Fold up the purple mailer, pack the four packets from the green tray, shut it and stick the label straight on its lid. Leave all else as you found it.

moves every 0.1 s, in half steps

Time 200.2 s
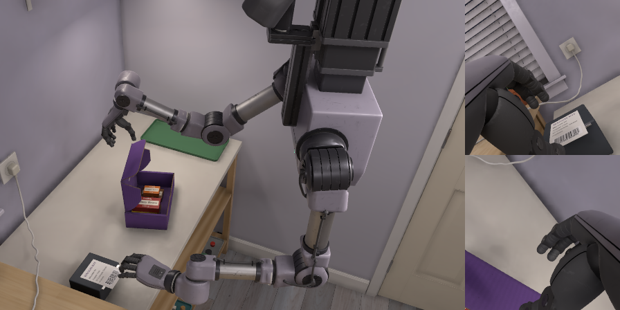C540 R426772584534594499406534504066t515506624i524587626m505587626r486587622l464587610e506745573 L453810475440573533570568478056t515489625i524418626m505418625r486417622l465418610e577773458

hold
hold
hold
hold
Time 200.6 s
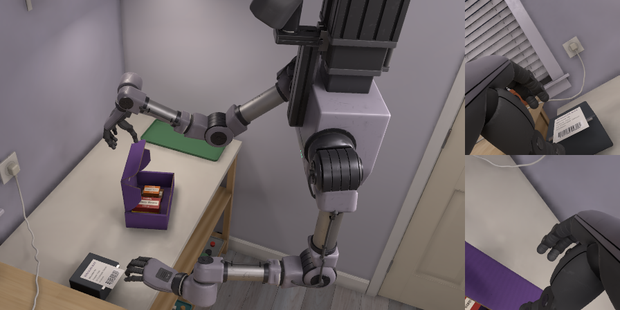C540 R426771582534594499406534502066t514506624i524587626m505587626r486587622l464587610e508745572 L455810474439572532570568479056t515489625i524418626m505418625r486417622l465418610e580773458

hold
hold
hold
Rt500504500i500497500m500496500r500497500l501497500 L491518505499498509500t500497500i500503500m500504500r500503500l500501500
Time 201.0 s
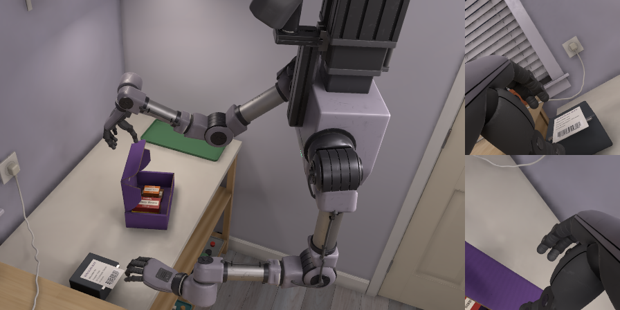C540 R427771582534594499406534502066t515506624i524587626m505587626r486587622l464587610e508745572 L456810474438572532570569479056t515489625i524418626m505418625r486417622l465418610e580773458

Rt500505500i500496500m500495500r500495500l501495500 L482534508499498517500t500493500i499507500m500507500r501507500l501505500
R500500500i500496500m500495500 L476542510498496520500t500490500i499510500m500510500r501510500l502508499
R502500499t501501500i500499500m500499500r500497500 L477542508498496520500t500490500i499506500m500505500r500505500l502509499
Rt501506500i500497500m500498499 L472548510500496519500t500496500i500505500m500505500r500505500l501503500
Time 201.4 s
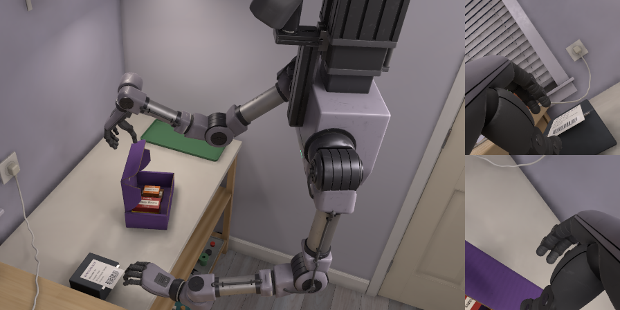C540 R427772582534594499406534502057t515511624i524583626m505582626r486582622l465582610e508745572 L451819476428563529560578480036t515479625i523427626m505427625r487426622l466427609e573773454

Rt501500500i500500499m500499500 L463552510500496519500t500500499m500501500r500503500l501503500
R500500500t500504500i500498500m500498500 L465538508498498513500t500495499i500506499m500503500r500503500
Rt500499500m500501500 L482516504498498507500t500499500i500501500m500501500l500501500
Rm500501500 Lt500497500i500502500m500502500l500501500
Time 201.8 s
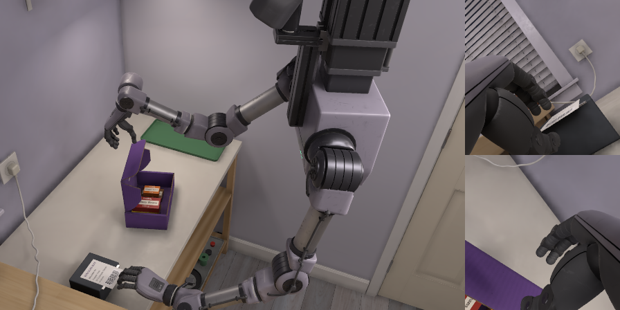C540 R427772582534594499406534502053t515513624i524581625m505581625r486582622l465582610e508745572 L445825477423557527554582481031t515477624i522431626m505430625r487429622l467428609e560771452

Rm500501500 Lt500501500i500498500m500500499
Lm500500499
Lm500499500
hold
L498498501
hold
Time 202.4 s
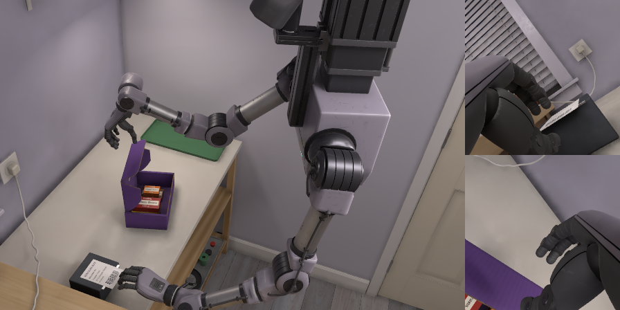C540 R427772582534594499406534502054t515513624i524581626m505582625r486582622l465582610e508745572 L445825477423557527554582481032t515477624i523430625m505429625r487429622l467429609e560771452

hold
hold
R497528499
R497554499
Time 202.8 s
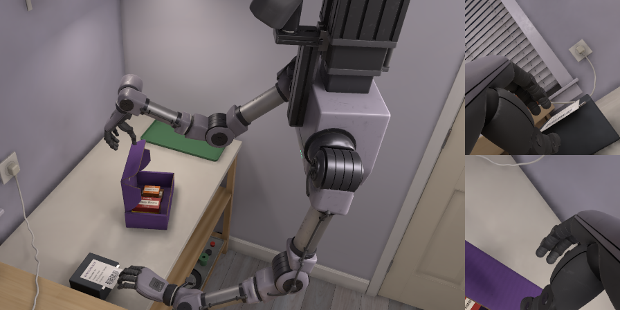C540 R427775582534594499406534502054t515513624i524581626m505582625r486582622l465582610e508745572 L445825477423557527554582481032t515477624i523430625m505429625r487429622l467429609e560771452

R499570498
R504562499
R512548498
R525532498
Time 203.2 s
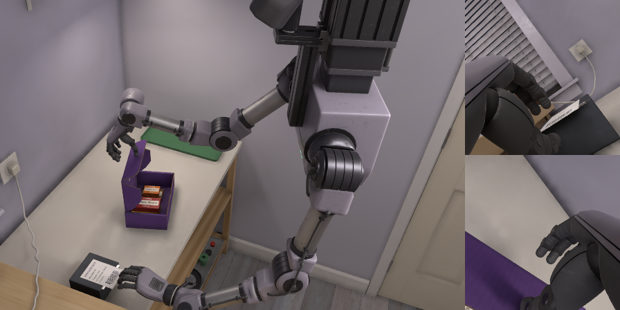C540 R428786582534594499406534502054t515512624i524581626m505582625r486582622l465582610e512749572 L445825477423557527554582481032t515477624i523430625m505429625r487429622l467429609e560771452

R529524499500500500500
R532522500
R527524499499500498500
R525526500501500496500t499500500
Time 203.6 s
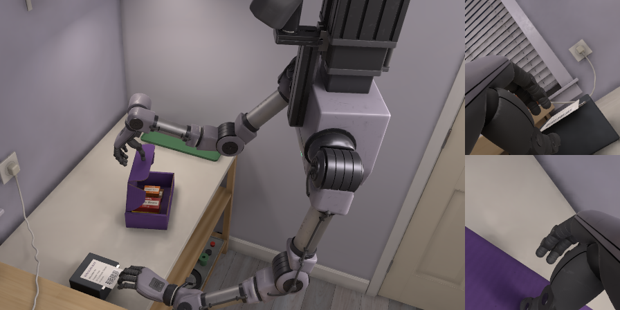C540 R434791581535594499406535502055t515512624i524581626m505582625r486582622l465582610e517754572 L445825477423557527554582481032t515477624i523430625m505429625r487429622l467429609e560771452

R521528499500500494500
R517528501499500492500t499501500
R513530500499500492500
R511532501500500494500t500502500
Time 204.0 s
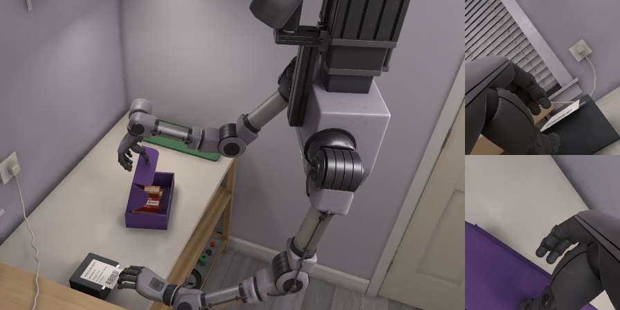C540 R437796581540592499408540502056t515511624i524581626m505582625r486582622l465582610e519755572 L445825477423557527554582481032t515477624i523430625m505429625r487429622l467429609e560771452

R513532500501500496500
R515532501t500503500
R521530499501500508500t500504500
R527530499499500517500t500505500
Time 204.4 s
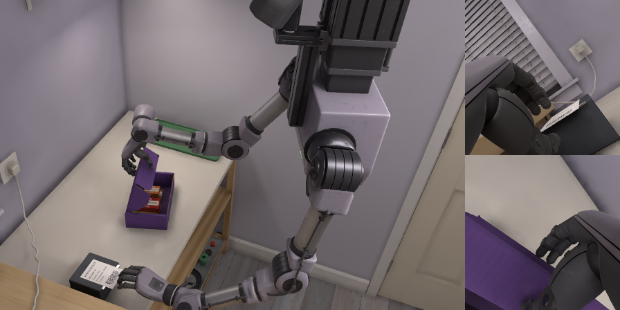C540 R440801581540592499408540502057t515509624i524581626m505582625r486582622l465582610e522758572 L445825477423557527554582481032t515477624i523430625m505429625r487429622l467429609e560771452

R537530498499500528500
R542528499499500536500t501506500
R542528499501500540500m500499500
R540530499501500540500t501507500
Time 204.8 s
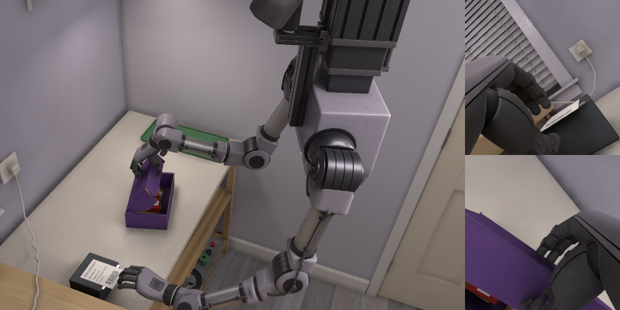C540 R447807581515599500401515502057t515510624i524582626m505582625r486582622l465582610e541767572 L445825477423557527554582481032t515477624i523430625m505429625r487429622l467429609e560771452

R535532499501500540500
R534534499501500540500
R529534499501500540500t501507500
R527536499501500540500 L499500498
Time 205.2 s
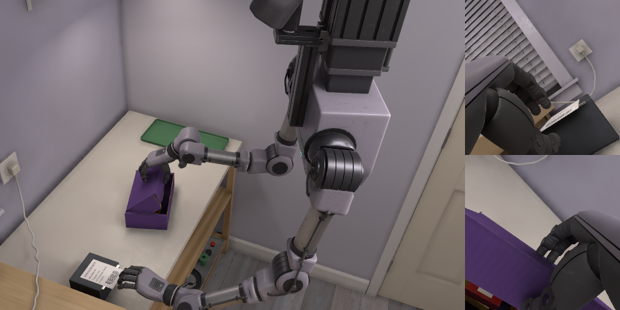C540 R452812581490599500401490502056t515511624i524582626m505582625r486582622l465582610e561773571 L445825477423557527554582481032t515477624i523430625m505429625r487429622l467429609e560771452

R525536498499500536500t501507500m500498500
R521534499501500534500
R516534499500500532500
R515532499501500527500t501503500i500501500m500499500r500502500l499502500
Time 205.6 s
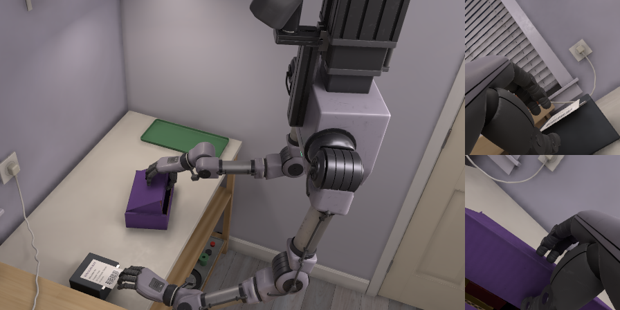C540 R456819581463593501407463502055t515513625i524583626m505583626r486582622l465582610e574773571 L445825477423557527554582481032t515477624i523430625m505429625r487429622l467429609e560771452

R510520499499500511500t501499500i500504500m500503500r499506500l499506500
R508508499499500492500t501494500i501508499m500507499r499508500
R506498498498500482500t501494500i501508499m500506499
R506496498500500481500t501495500m500505500l499503499
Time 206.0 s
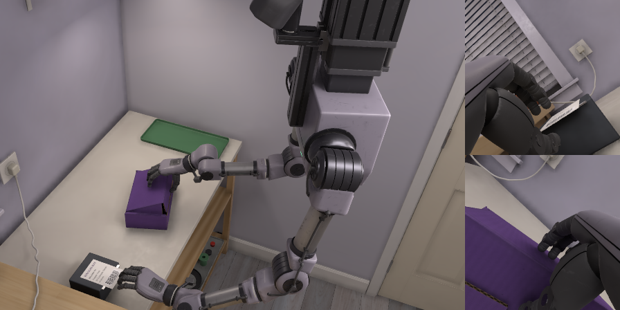C540 R458821581468595500405468502070t516506625i525591625m505591625r485589622l463588609e576773571 L445825477423557527554582481032t515477624i523430625m505429625r487429622l467429609e560771452

R504496499500500481500i500503500m500503500
R506498500500500481500t499498500i500499501r500501500
R508506499499500479500i500498501
R510516499499500479500i500496501m500498501
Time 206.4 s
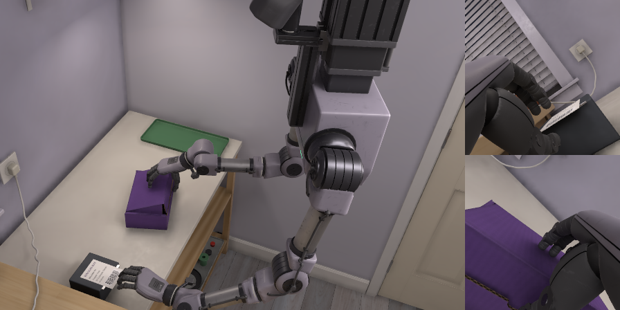C540 R460821581480598500402480502076t515503625i525594625m505595625r485591622l463590609e573773571 L445825477423557527554582481032t515477624i523430625m505429625r487429622l467429609e560771452

R508522499499500479500m500497501
R506522500500500481500i500495501m500495501
R504522501501500485500i500496500m500494500
R502518499500500487500m500494500
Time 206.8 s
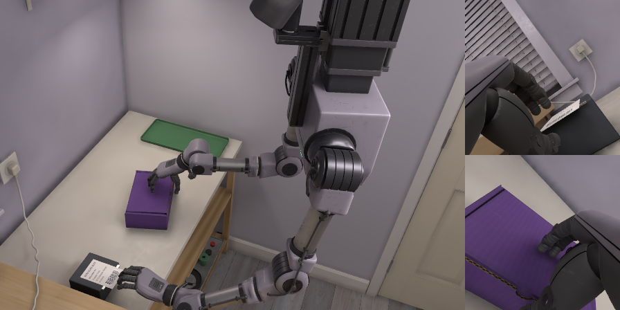C540 R461825581492600500400492502072t515503625i524588626m505592625r485591622l463590609e569773571 L445825477423557527554582481032t515477624i523430625m505429625r487429622l467429609e560771452

R502516499499500492500i500501500m500495500
R502510499i500502500m500496500
Ri500503500
Ri500504500
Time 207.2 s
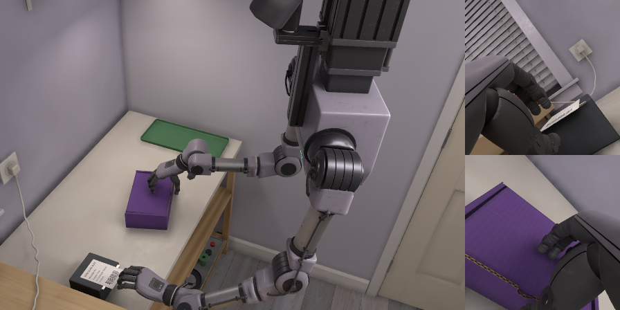C540 R461826581493600500400493502071t515503625i524588626m505591625r485591622l463590609e568773571 L445825477423557527554582481032t515477624i523430625m505429625r487429622l467429609e560771452

hold
Ri500504500
Ri500505500 L498500501
Ri501505499 L485502505
Rm500496501 L470504512
Ri500503499 L461506515
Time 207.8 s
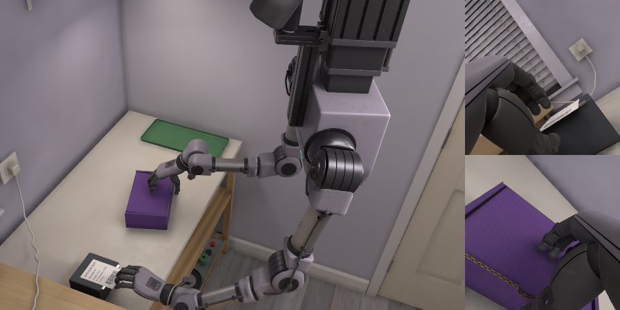C540 R461826581493600500400493502073t515503625i525592625m505590625r485591622l463590609e568773571 L442825478423557527554582481032t515477624i523430625m505429625r487429622l467429609e556771452

Ri500499500 L461508515
Ri500498501 L460508513
Ri500497501 L464506512
Rm500498501 L475504508
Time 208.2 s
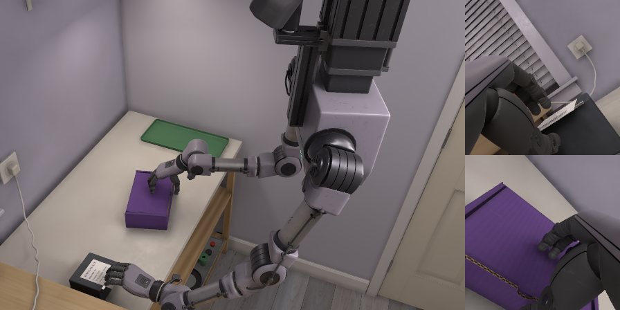C540 R461826581493600500400493502072t515503625i525591626m505590625r485591622l463590609e568773571 L433826482423557527554582481032t515477624i523430625m505429625r487429622l467429609e543767454

Ri500499500
hold
Lt500499500i500502500m500502500r500502500l500502500
Rm500498501 Lt500496500i500505500m500505500r500505500l501505500
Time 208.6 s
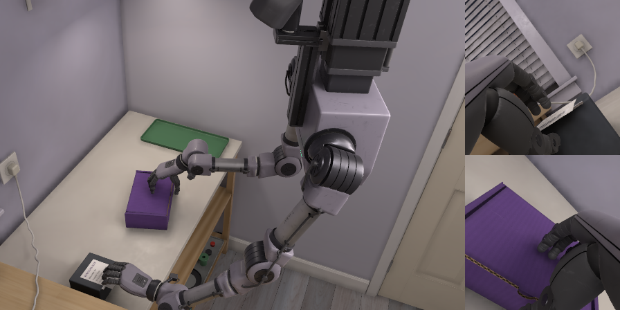C540 R461826581493600500400493502072t515503625i524590626m505590625r485591622l463590609e568773571 L432827482423557527554582481032t515477624i523430625m505429625r487429622l467429609e541766454

Lr500505500
Lt500496500i500505500m500505500r500505500l501505500
Lt500497500i500505500m500505500r500505500l501505500
Lt500497500i500505500m500505500r500505500l501505500
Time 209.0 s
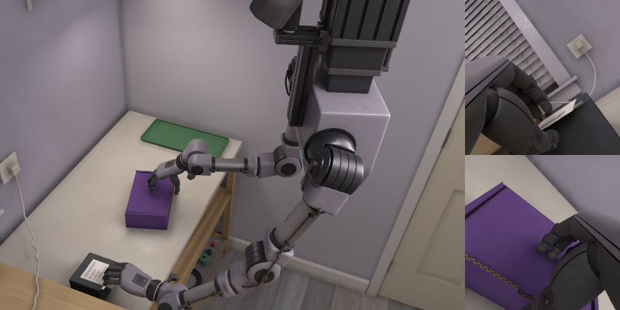C540 R461826581493600500400493502072t515503625i524590626m505590625r485591622l463590609e568773571 L432827482423557527554582481021t515472624i522436625m505436625r488436622l468436609e541766454

Rm500499502 Lt500497500i500505500m500505500r500505500l501505500
Lt500497500i500505500m500505500r500505500l501505500
Lt500497500i499505500m500505500r500505500l501505500
Rm500500501 Lt500496500i499506500m500505500r500506500l501505500
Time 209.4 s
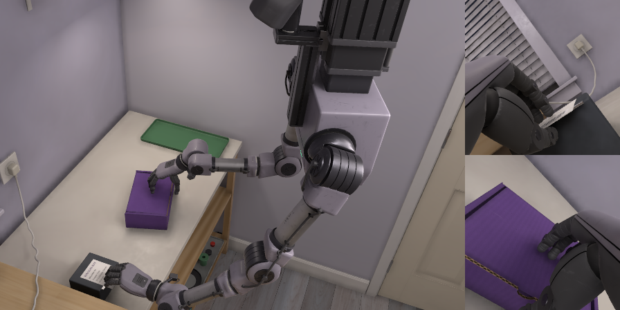C540 R461826581493600500400493502072t515503625i524590626m505590626r485591622l463590609e568773571 L432827482423557527554582481011t515469624i521443626m505442625r488442622l470442609e541766454

Lt500496500i499506500m500505500r500506500l501505500
Lt500496501i500505500m500505500r500505500l501504500
Lt500496501m500504500
Lt500494500i500501499m500501500
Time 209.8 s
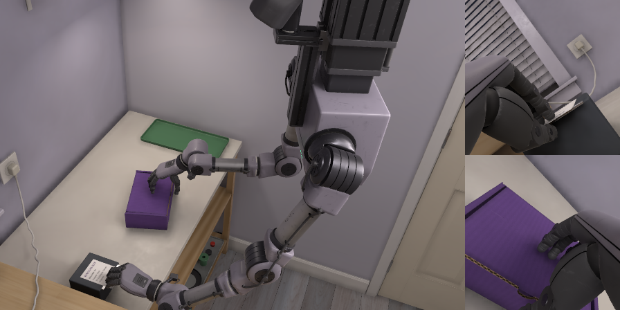C540 R461826581493600500400493502072t515503625i524590626m505590626r485591622l463590609e568773571 L432827482423557527554582481005t515467625i521447626m505447626r489448622l471447609e541766454

Lt500496499i500504499m500502499r500502500l500502500
Lt501492497i499507498m500504498r500505500l501504500
Lt501492497i499508497r500502499
Rm500500501 Lm500504498r500503499
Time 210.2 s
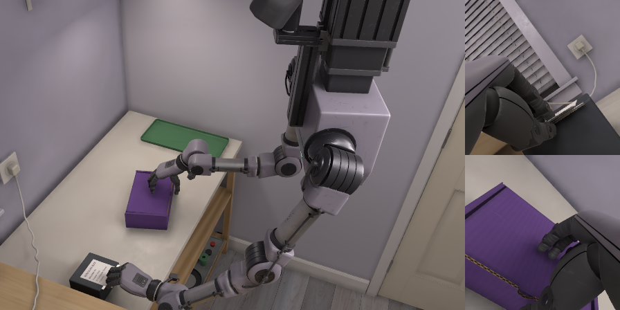C540 R461826581493600500400493502072t515503625i524590626m505590625r485591622l463590609e568773571 L432826482422557527553582481000t515463624i521449626m505448626r489450622l471451610e541766454

Lr500503499
Rm500501500 Lr500502499
Lr500503499
R504508501 L502502499
R504500501 L504490499
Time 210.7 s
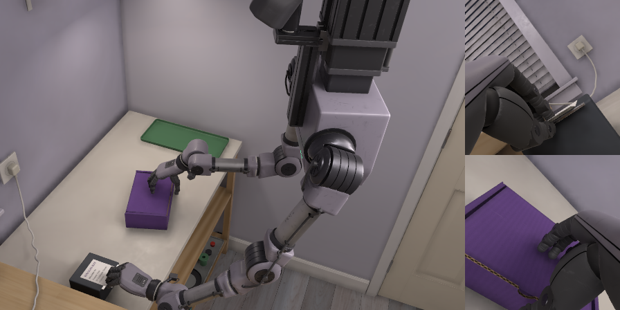C540 R461826581493600500400493502073t515503625i524590626m505591625r485591622l463590609e568773571 L432826482422557527553582481000t515463624i521449625m505448625r489451622l472452609e541766454

R502492499m500500501 L506476498
R502484499 L508466497
R500476500 L506462498
R498470501 L504454499
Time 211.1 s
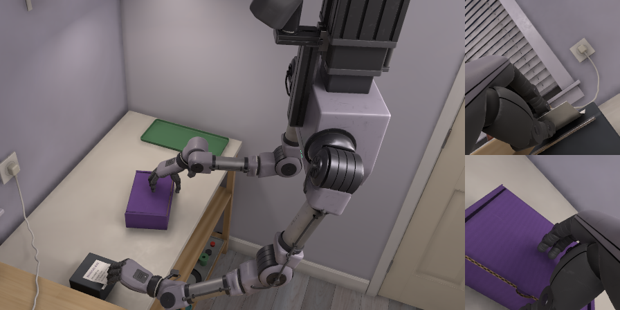C540 R462823581494600500400494503073t515503625i524590626m505591626r485591622l463590609e568773571 L433820482423557527554582481000t515462624i521450625m505449625r489453621l472452609e550769455

R498466501 L506448500
R500460500 L510442499
R500458500 L509440497
R498454501 L509436495
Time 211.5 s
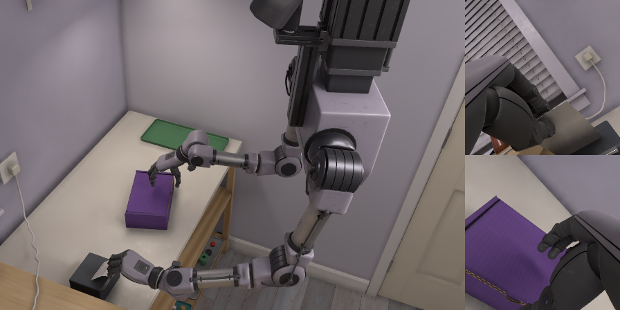C540 R462816581494600500400494503073t515503625i524590626m505591626r485591622l463590609e568773571 L434810481423557527554582481000t515462624i521450625m505449625r489453621l472452609e559772458

R507456496501498502500 L509438497
R545462478498486513500 L502452499
R589468457494472525500 L496466501
R617472446492464532500 L494474502
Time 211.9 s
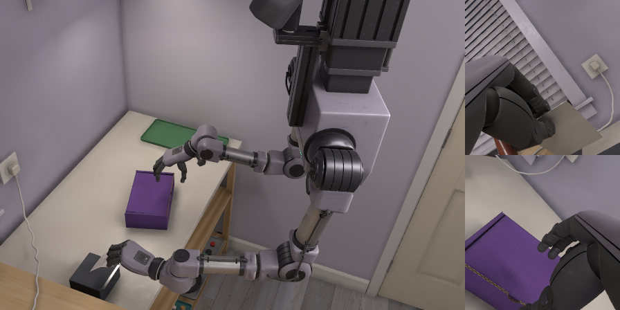C540 R470807576486599498401486493072t515503625i524590626m505591626r485591622l463590609e579773569 L435798481423557527554582481000t515462624i521450625m505449625r489453621l472452609e564772462

R619470445491464535500 L494476502
R615470447491464535500 L491474503
R615470447491464535500 L491474505
R616472448491464535500 L491474505
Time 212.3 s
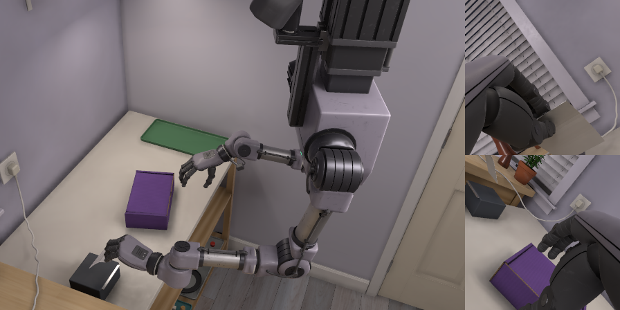C540 R493800565464592487413462470072t515503625i524590626m505591626r485591622l463590609e610764568 L433793481423557527554582481000t515462624i521450625m505449625r489453621l472452609e563772465

R608474451490466533500 L492474503500498500500
R569482468492478522500 L494484502
R526492489
hold
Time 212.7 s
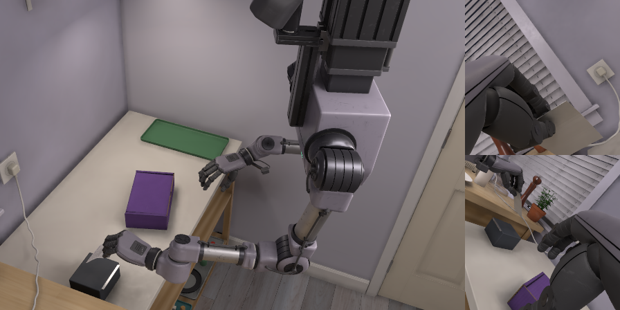C540 R507796558453585477425447459072t515503625i524590626m505591626r485591622l463590609e626754574 L432789482423557527554582481000t515462624i521450625m505449625r489453621l472452609e562772467

Lt499495498i500503499
L500500500
hold
R499502498
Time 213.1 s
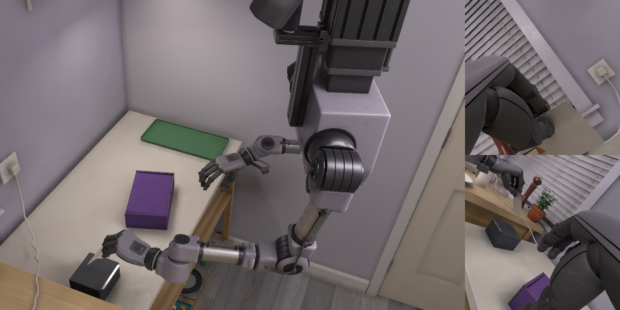C540 R507796557453585476425447459072t515503625i524590626m505591626r485591622l463590609e626754575 L432789482423557527554582481000t514462623i521450625m505449625r489453621l472452609e562772467

hold
hold
hold
B500500499
B499496493
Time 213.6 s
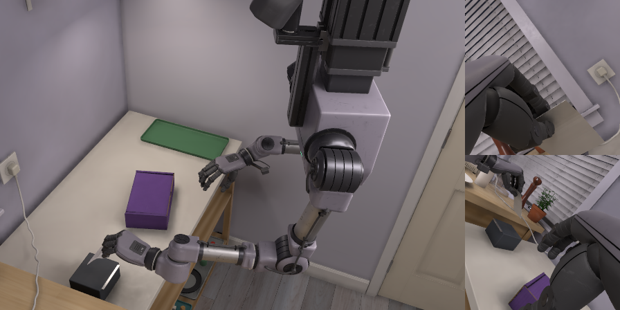C540 R507796557453585476425447459072t515503625i524590626m505591626r485591622l463590609e626754574 L432789482423557527554582481000t514462623i521450625m505449625r489453621l472452609e562772467

B496490482
Lt501495499 B492482468
B488475455
B484469443
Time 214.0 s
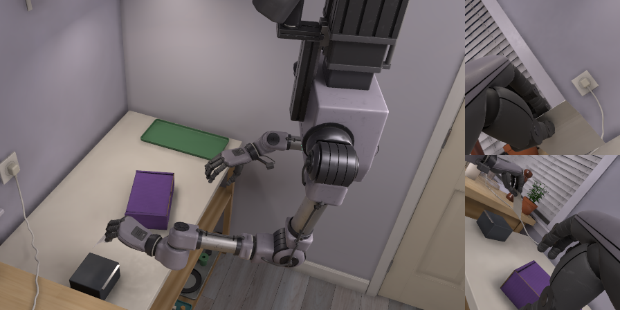C540 R513796570451585480422447466072t515503625i524590626m505591626r485591622l463590609e633754577 L432789501425557533552582477000t515462624i521450625m505449625r489453621l472452609e561772476

B482464433
B480461428
B479459424
B478458421
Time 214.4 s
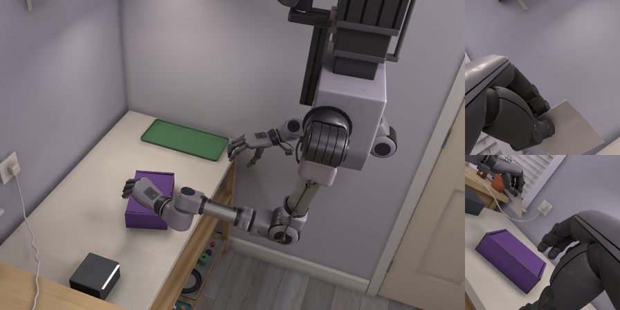C540 R533796599448585490417447482072t515503625i524590626m505591626r485591622l463590609e653754582 L440789548433557547547582467000t515462624i521450625m505449625r489453621l472452609e561772497

B478458422
B479459425
B481463432
B484468440
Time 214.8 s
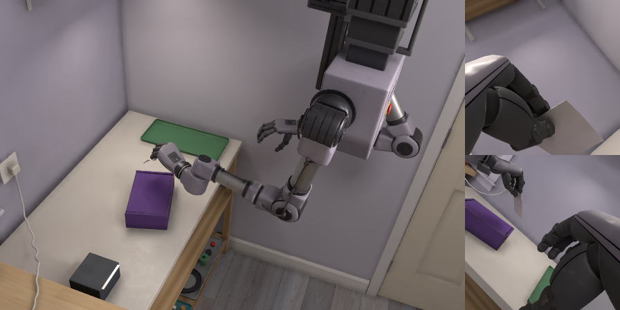C540 R562796625447585502415447501072t515503625i524590626m505591626r485591622l463590609e674754582 L459789596445557561538582457000t515462624i521450625m505449625r489453621l472452609e566772520

B487474451
B490480463
B493486474
B497494488
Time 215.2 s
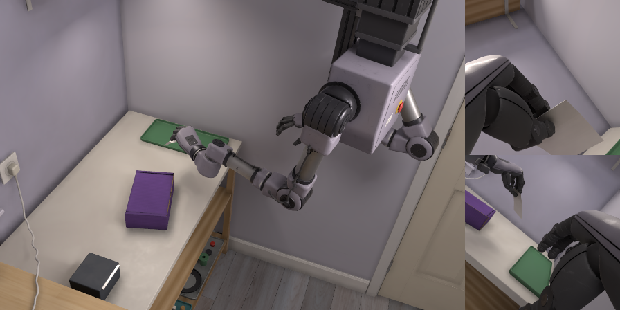C540 R579796636448585508416447511072t515503625i524590626m505591626r485591622l463590609e685754580 L474789619453557567533582453000t515462624i521450625m505449625r489453621l472452609e571772531

hold
hold
hold
hold
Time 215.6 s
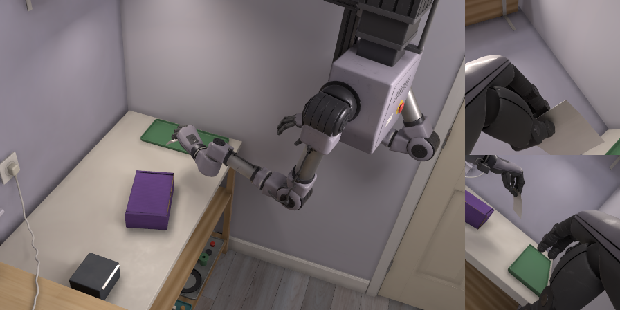C540 R579796636448585508416447511072t515503625i524590626m505591626r485591622l463590609e685754580 L474789619453557567533582453000t515462624i521450625m505449625r489453621l472452609e571772531

hold
hold
L491498492492500488500
L484494482483498474500
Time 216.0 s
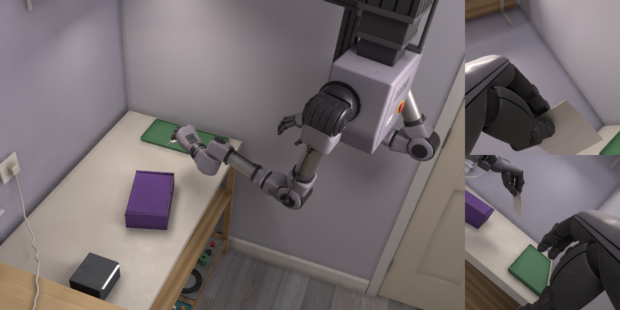C540 R579796636448585508416447511072t515503625i524590626m505591626r485591622l463590609e685754580 L473789618457562565537578450000t515462624i521450625m505449625r489453621l472452609e571772532

L475490477478496467500
L471492463473490465500
L462494443464484462500
L457500422462472468500
